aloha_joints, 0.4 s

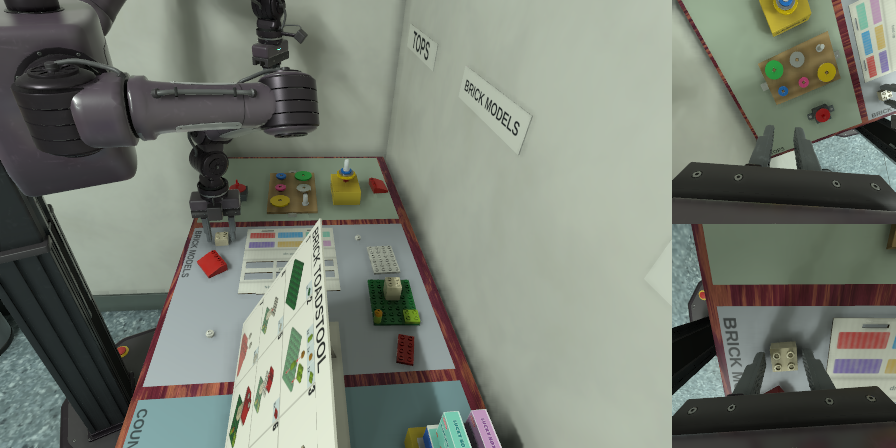R joints 89 13 -118 121 -65 -14 123, 275 -32 22, 0 -1 -100, 95 -31 0, 46. L joints 133 32 -126 94 -77 34 94, 516 200 291, 0 0 -100, -78 -63 0, 25. Torso joints 717. Base. Camera 146 -841 642, 40 70 -59, 88 -47 4
[2.316, 0.558, -2.207, 1.642, -1.337, 0.595, 1.634, 0.22, 1.562, 0.223, -2.068, 2.106, -1.141, -0.252, 2.142, 0.42, 0.717, 0.000, 0.000, 0.000]

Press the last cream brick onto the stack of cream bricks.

[2.316, 0.559, -2.207, 1.642, -1.337, 0.595, 1.634, 0.22, 1.558, 0.214, -2.071, 2.103, -1.143, -0.263, 2.148, 0.06, 0.717, 0.000, 0.000, 0.000]
